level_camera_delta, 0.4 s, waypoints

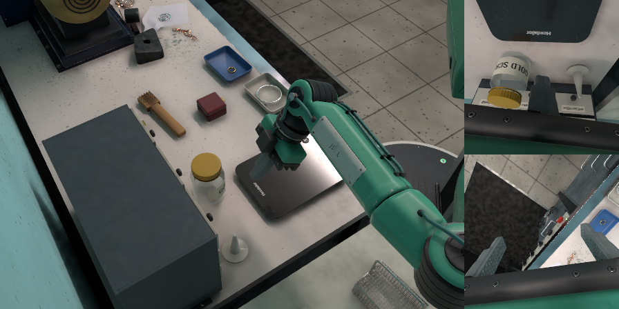R 163 591 1156, 0 100 0, -22 0 -98, 110. L 35 783 536, -47 87 -18, 36 0 -93, 0. Camera 893, -2 80 60, 100 2 0

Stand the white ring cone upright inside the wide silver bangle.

R500500500500500499500 L494501476500500500539
